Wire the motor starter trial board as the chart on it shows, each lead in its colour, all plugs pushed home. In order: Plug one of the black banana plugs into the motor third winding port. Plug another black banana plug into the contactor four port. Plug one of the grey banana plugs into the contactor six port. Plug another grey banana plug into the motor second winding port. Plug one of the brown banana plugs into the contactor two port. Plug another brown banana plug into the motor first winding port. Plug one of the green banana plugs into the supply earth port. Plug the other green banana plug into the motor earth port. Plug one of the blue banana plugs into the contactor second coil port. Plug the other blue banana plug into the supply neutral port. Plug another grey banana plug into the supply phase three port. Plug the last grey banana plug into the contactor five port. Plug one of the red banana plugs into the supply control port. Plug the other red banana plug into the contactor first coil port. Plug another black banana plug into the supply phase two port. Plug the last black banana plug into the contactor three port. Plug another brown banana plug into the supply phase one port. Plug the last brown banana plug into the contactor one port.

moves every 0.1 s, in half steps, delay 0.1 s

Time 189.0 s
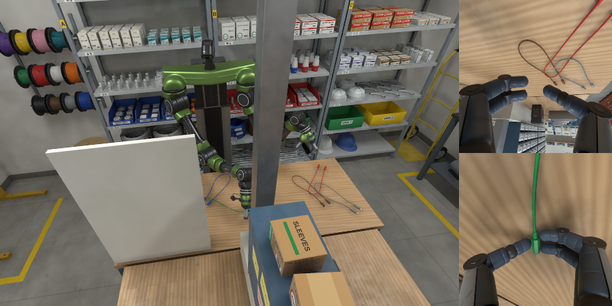C539 R516778461512599498521499598011t500485628i512514630m488513631e457742542 L603741533490586451598500480021t500520630i512481631m488481630e552765590

R496510504t500498502i500496501m500500499
Rt500501500i500499500m500498499
Rt500505497i500497498m500495497
Rt500510494i500494496m500491495
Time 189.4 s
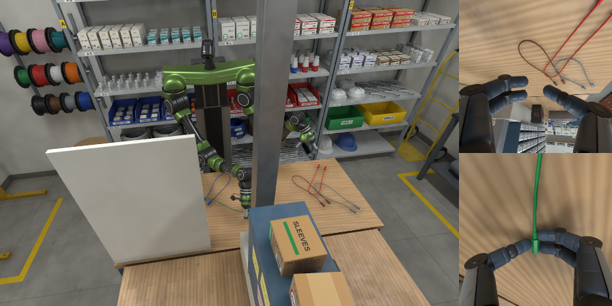C539 R516778461512599499521499598008t500486628i512511630m488512631e457742542 L603741534490586451598500480021t500520630i512481631m488481630e552765590

Rt500510494i500493496m500491495
Ri500493497
R496506504
R496502504
R496490504
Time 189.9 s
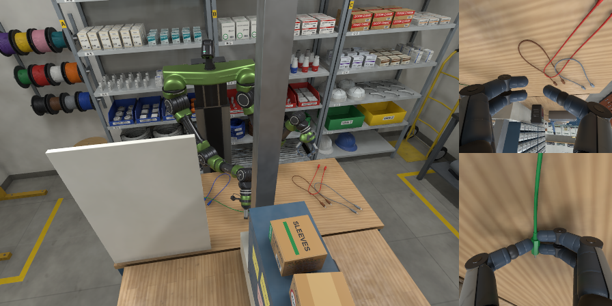C539 R516779461512599499521498598005t500488627i512510629m488510630e457742542 L603741534490586451598500480021t500520630i512481631m488481630e552765590

R496474504
R492452502
R482428500500504500500
R458416499502510500500
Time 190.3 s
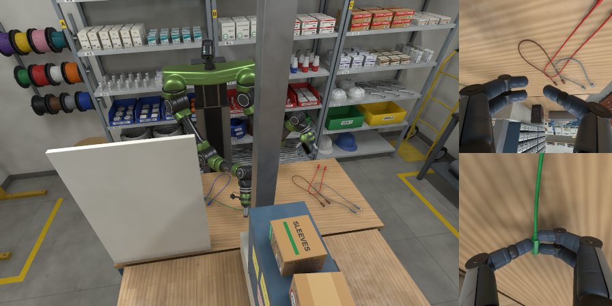C539 R515774461512599499521498598005t500488627i512511629m488510630e457742542 L603741533490586451598500480021t500520630i512481631m488481630e552765590

R430410497502516500500
R402410498504522498500
R382412496504526498500
R370418499504528498500
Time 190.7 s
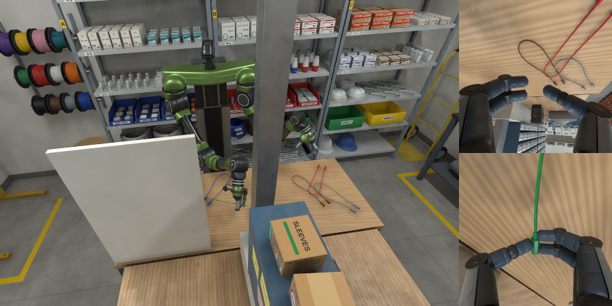C539 R503759460513599499530497595005t500488627i512510629m488510630e455742539 L603741533489586451598500480021t500520630i512481631m488481630e552765590

R362426501502528498500
R358434505500528496500
R354440507498528496500
R350444507496528496500
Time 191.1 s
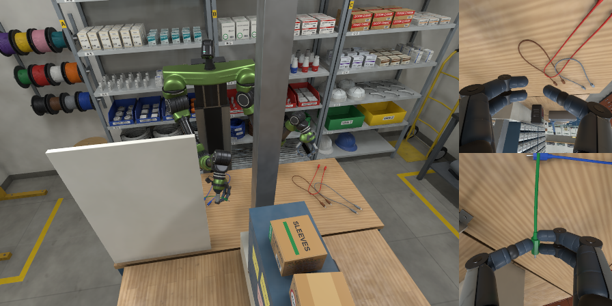C539 R481747460515599497545496589005t500488627i512511629m488510630e447744537 L603741533489586451598500480021t500520630i512481631m488481630e552765590

R348452507492526496500
R346458507486524498500
R346466509482524498500
R346470509482524500500
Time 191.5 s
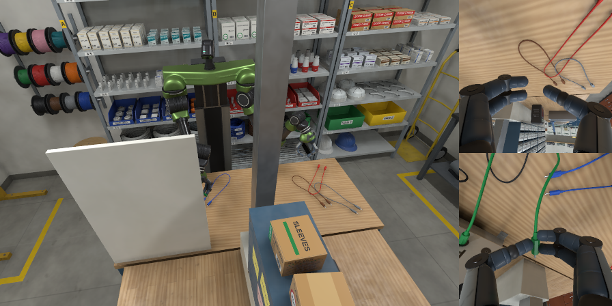C539 R456739461517598489558500582005t500488627i512511629m488510630e437748535 L603741533489586451598500480021t500520630i512481631m488481630e552765590

R344476507484524500500
R344482503488526500500
R344490499492528500500
R344496495496528498500
